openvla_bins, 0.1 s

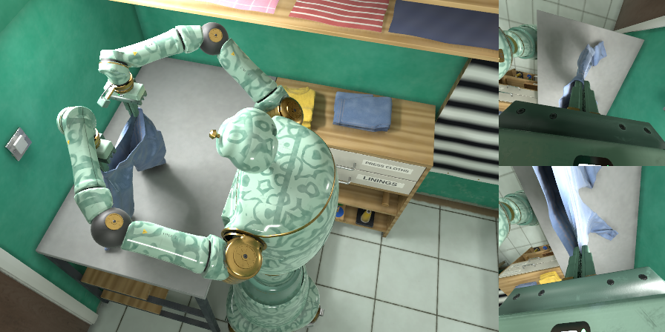R -369 -172 1306, 2 53 85, -96 -22 16, 3. L -427 6 1197, 2 56 83, -96 -21 17, 2. Base. Camera 1501, -2 -54 -84

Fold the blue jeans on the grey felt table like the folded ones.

127 129 127 128 128 128 0 128 127 128 128 128 128 5 128 128 128
